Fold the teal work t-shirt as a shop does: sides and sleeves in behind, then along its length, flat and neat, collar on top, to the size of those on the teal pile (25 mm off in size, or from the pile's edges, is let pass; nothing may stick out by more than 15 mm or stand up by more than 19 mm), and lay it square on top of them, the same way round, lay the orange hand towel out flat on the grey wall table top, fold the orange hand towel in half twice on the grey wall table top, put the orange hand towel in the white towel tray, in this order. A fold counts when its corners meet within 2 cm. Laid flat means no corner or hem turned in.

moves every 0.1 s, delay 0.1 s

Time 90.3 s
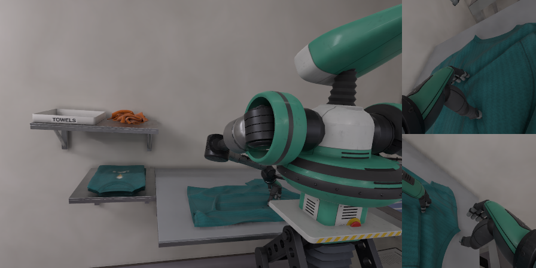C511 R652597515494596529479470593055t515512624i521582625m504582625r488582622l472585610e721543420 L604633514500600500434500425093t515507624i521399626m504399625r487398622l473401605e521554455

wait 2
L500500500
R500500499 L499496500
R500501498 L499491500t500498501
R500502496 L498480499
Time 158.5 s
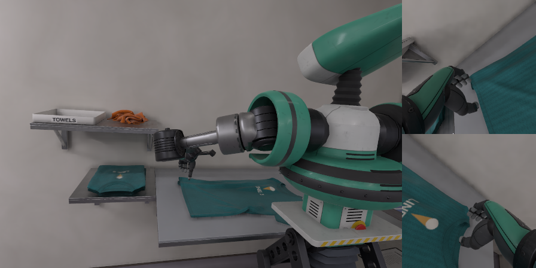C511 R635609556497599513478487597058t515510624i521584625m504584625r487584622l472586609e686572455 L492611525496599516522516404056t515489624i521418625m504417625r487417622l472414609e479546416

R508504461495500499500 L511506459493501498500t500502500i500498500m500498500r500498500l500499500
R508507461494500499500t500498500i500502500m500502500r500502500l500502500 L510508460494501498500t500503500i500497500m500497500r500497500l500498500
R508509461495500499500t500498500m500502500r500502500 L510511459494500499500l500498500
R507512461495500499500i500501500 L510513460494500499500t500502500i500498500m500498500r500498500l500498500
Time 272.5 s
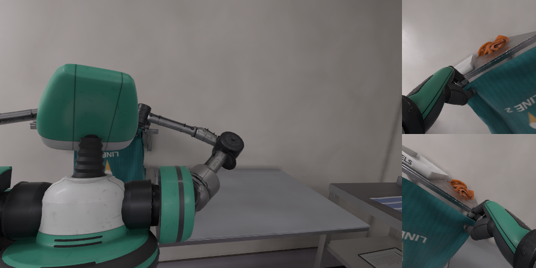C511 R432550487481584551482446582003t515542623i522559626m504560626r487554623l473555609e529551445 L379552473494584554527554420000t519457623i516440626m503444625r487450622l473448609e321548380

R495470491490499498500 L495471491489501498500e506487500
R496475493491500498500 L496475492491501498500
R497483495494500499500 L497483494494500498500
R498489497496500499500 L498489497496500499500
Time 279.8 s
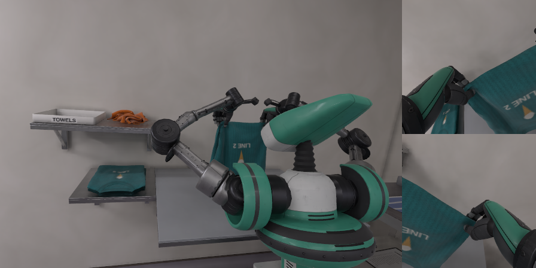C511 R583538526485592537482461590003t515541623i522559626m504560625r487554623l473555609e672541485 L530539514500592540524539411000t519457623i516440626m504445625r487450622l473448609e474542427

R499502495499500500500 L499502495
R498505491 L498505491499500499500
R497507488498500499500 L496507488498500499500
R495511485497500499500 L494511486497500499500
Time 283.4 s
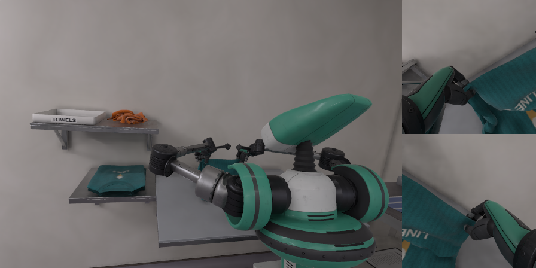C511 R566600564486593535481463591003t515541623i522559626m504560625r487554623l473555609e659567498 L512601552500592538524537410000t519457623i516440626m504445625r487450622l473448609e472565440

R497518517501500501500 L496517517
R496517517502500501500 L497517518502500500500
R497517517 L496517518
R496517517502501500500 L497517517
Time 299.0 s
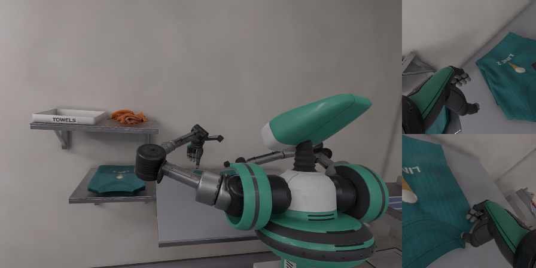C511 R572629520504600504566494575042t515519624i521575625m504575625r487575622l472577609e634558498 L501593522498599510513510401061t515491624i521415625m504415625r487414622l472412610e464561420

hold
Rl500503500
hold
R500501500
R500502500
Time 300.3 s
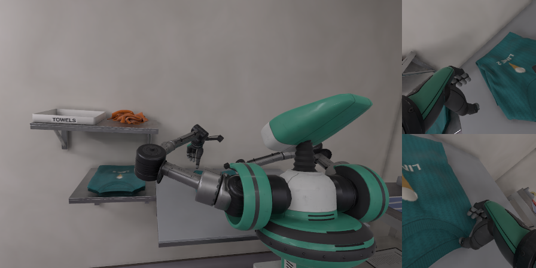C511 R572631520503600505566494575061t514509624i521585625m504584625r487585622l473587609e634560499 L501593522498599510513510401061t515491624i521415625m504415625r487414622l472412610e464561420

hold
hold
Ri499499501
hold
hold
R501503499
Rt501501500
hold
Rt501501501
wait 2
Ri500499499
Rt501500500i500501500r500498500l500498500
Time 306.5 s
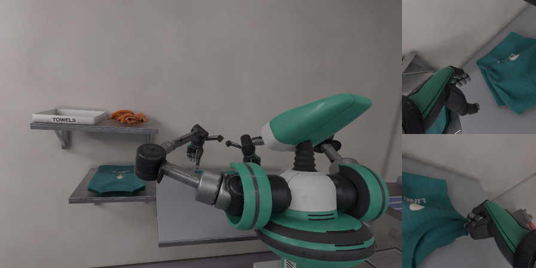C511 R572600532507599510550488586000t517545622i519561626m503556625r487550622l473552609e639544494 L501593522498599510513510401061t515491624i521415625m504415625r487414622l472412610e464561420

R502472522504491498500e508489494
R503473522504491498500e507491495
R503473522505491499500e508493496
R503474523506490499500e509492495
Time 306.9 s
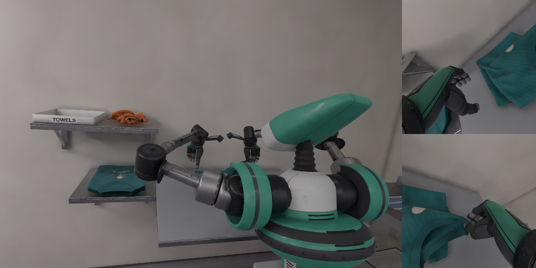C511 R573588541508598515538483591000t517545622i519561626m503556625r487550622l473552609e642540491 L501593522498599510513510401061t515491624i521415625m504415625r487414622l472412610e464561420

R504475524506490498500e509496497
R505477525506490498500e510503501
R506477527506490499500i501477491e511503501
R506480527506490499500m501490495e511500499
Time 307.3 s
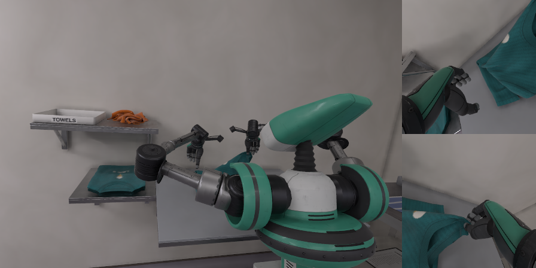C511 R574578551507597524525474593000t518546622i519561626m503556625r487550622l473552609e645538491 L501593522498599510513510401061t515491624i521415625m504415625r487414622l472412610e464561420

R506482526506490499500
R507485526506490500500
R507487527506489500500
R508488528506489500500
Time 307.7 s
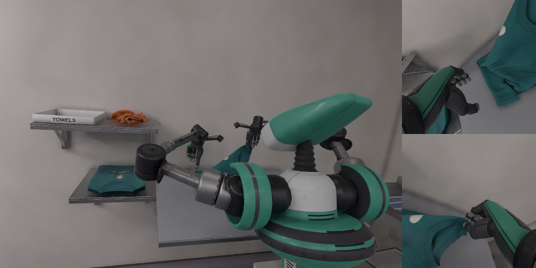C511 R576571563505594533511467594000t520545622i523561627m503556625r487550622l473552609e650539490 L501593522499599510513510401061t515491624i521415625m504415625r487414622l472412610e464561420

R508489528505489500500
R509490528505489501500
R509490528505488501500e512507501
R510492529506488501500e512506500
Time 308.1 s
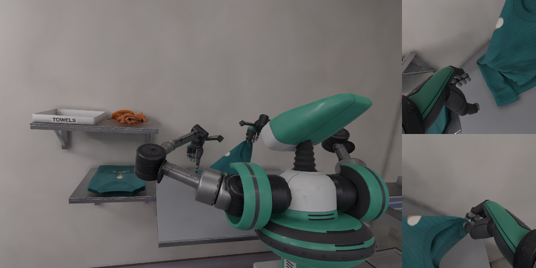C511 R579567574499592539497461592000t520545622i523561627m503555625r487550622l473552609e654542491 L501593522498599510513510401061t515491624i521415625m504415625r487414622l472412610e464561420

R510494528505489501500
R509496524504490501500
R507497519504492501500
R505498513503494501500
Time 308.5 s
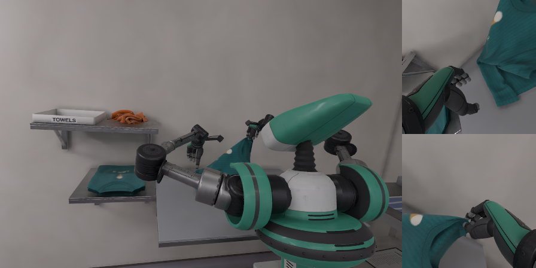C511 R582565585492589544483455588000t520545622i523561627m503555625r487550622l473552609e658545492 L501593522498599510513510401061t515491624i521415625m504415625r487414622l472412610e464561420

R503498508502497501500
hold
hold
hold
hold
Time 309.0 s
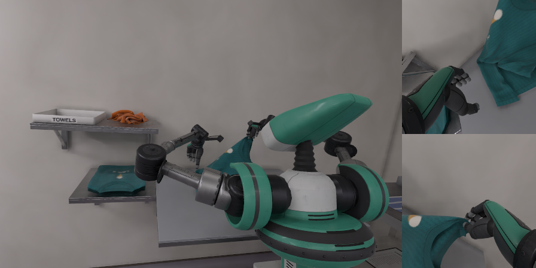C511 R583564589490588546480453586000t520545622i523561627m503555625r487550622l473552609e659546493 L501593522498599510513510401061t515491624i521415625m504415625r487414622l472412610e464561420

hold
hold
R501499500500499500500
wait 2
R500500499
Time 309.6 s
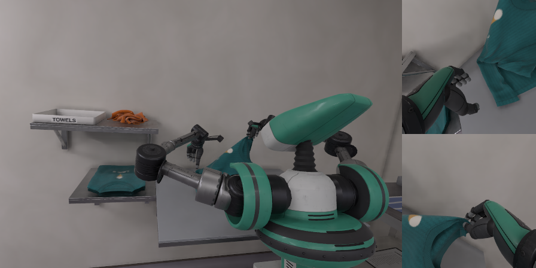C511 R583564589490588546480453586000t520545622i523561627m503555625r487550622l473552609e659546493 L501593522498599510513510401061t515491624i521415625m504415625r487414622l472412610e464561420

hold
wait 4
L504500499
L509500497500499500500t500501500m500499500l500499500
L518501495499498500500
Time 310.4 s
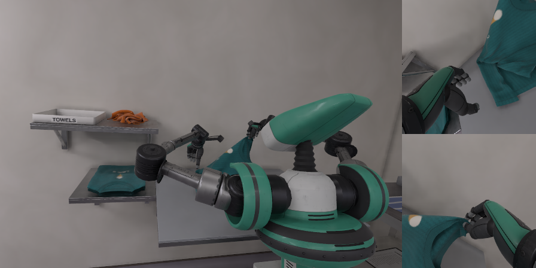C511 R583564589489588546480453586000t520545622i523561627m503555625r487550622l473552609e659547493 L502593522498599510513510401061t515491624i521415625m504415625r487414622l472412610e464561420

L527502494499497500500i500499500r500499500
L537505493499496500500
L545507493499496499500t500501500l500499500
L548510494498496499500e514488527
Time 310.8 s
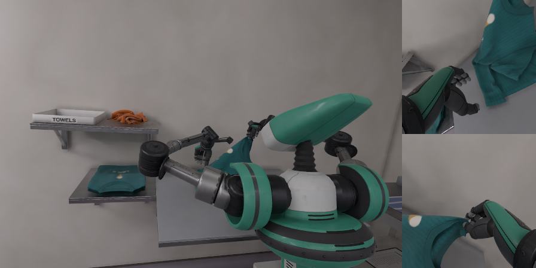C511 R583564589489588546480453586000t520545622i523561627m503555625r487550622l473552609e659546493 L514595520498600509518509402063t515492624i521414625m504414625r487414622l472411609e466559424

L549511496498497499500e518485530
L549512500498498500500
R500499500 L548513503498499500500
L548515507497499499500
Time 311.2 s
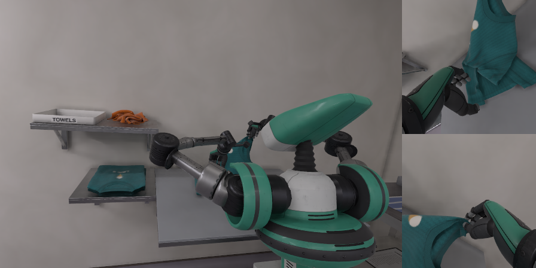C511 R583564588489588546480453586000t520545622i523561627m503555625r487550622l473552609e659546493 L534600519498600506522506403063t515492624i521414625m504414625r487414622l472412609e472554436

L548517509497500499500e532494537
L549519510497500499500
L548522509498500499500
L546524508498500499500
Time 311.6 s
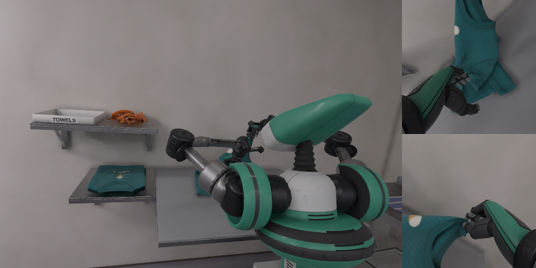C511 R583564589489588546480453586000t520545622i523561627m503555625r487550622l473552609e659547493 L553607524499600501523502403063t515492624i521414625m504414625r487414622l472412609e485552452

L541525508e532507526
L531524511e527507520
L522521513
L513516512
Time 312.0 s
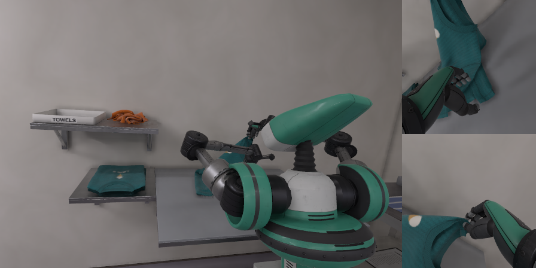C511 R583564589489588546480453586000t520545622i523561627m503555625r487550622l473552609e659547493 L568617528499600500522500403063t515492624i521414625m504414625r487414622l472412609e498555463

L507510508
L503505504
hold
hold
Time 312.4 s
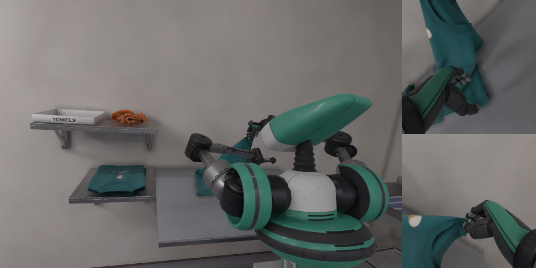C511 R583564589489588546480453586000t520545622i523561627m503555625r487550622l473552609e659547493 L570621531500600500522500403063t515492624i521414625m504414625r487414622l472412609e502558467

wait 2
L499502502l500500499
L499505505t500498500i500501500r500501500
L499509508500500499500m500501500l499498499
L499513510i500502500m500502500r500502500l499498499
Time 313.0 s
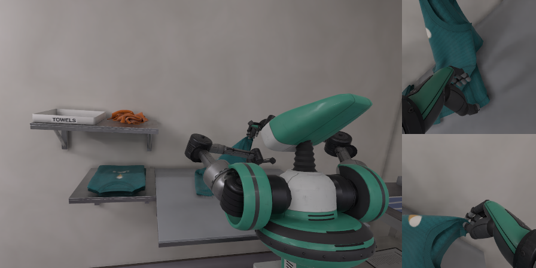C511 R583564589489588546480453586000t520545622i523561627m503555625r487550622l473552609e659547493 L570622532500600500523500403063t515492624i521414625m504414625r487414622l473414610e502559467

L499516509t500495500i500503500l499499499
L499516507t500499500i500502500l500497499
L500514504r500501500l500499499
L500509503l500502500
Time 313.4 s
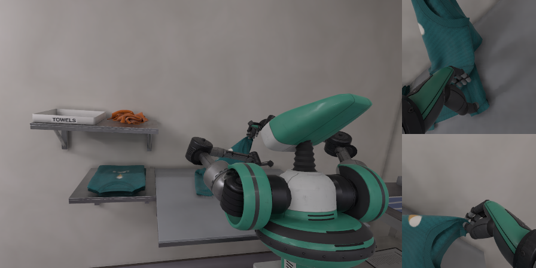C511 R583564589489588546480453586000t520545622i523561627m503555625r487550622l473552609e659547493 L570628536500600500522500403057t515489624i521417625m504416625r487415622l473416611e503562468

L500505501l499499499
Ll499496498
Ll499495498
Ll499495498
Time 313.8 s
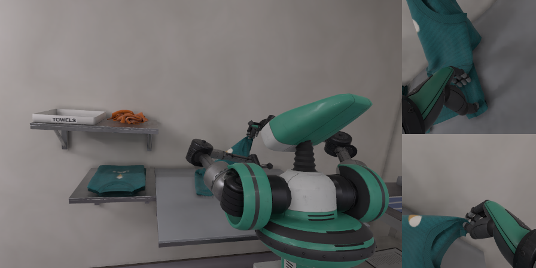C511 R583564589489588546480453586000t520545622i523561627m503555625r487550622l473552609e659547493 L570631537500600500522500403058t515490624i521417625m504416625r487416622l474419611e504564469

Ll499496498
L500500500l499496498
L500502500
L500503499
L500504499
L500504500
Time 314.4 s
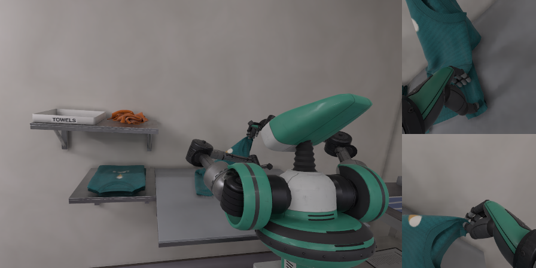C511 R583564589489588546480453586000t520545622i523561627m503555625r487550622l473552609e659547493 L570631537501600500522500403058t515490624i521417625m504416625r487416622l474418611e504564469

L500504500
L500504500
L500504499i500499500
hold
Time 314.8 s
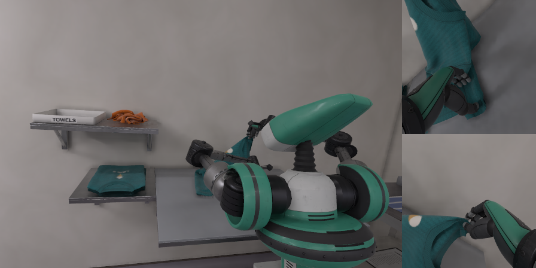C511 R583564588489588546480453586000t520545622i523561627m503555625r487550622l473552609e659547493 L570632537500600501522501403058t515490624i521417625m504417625r487416622l474418611e504565469

L500504499
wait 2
Li500499501
Lm501501501
Lt500499501
hold
L500505500
hold
Lt500500499m500501500r500502500l499494498
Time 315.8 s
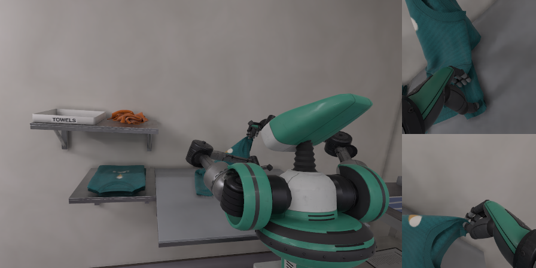C511 R583564588489588546480453586000t520545622i523561627m503555625r487550622l473552609e659547493 L570632537500600501523501403058t515490625i521417626m504417626r487416622l474417611e504565469

Lt500494499i500501499m500502499r500505500l499499498
Lt501485498i500507499m500505499r500505500l499503498
L500504499t502473496i500513498m500509499r500505500l499506499
Lt503469493i500518498m500511499r500505500l499505499
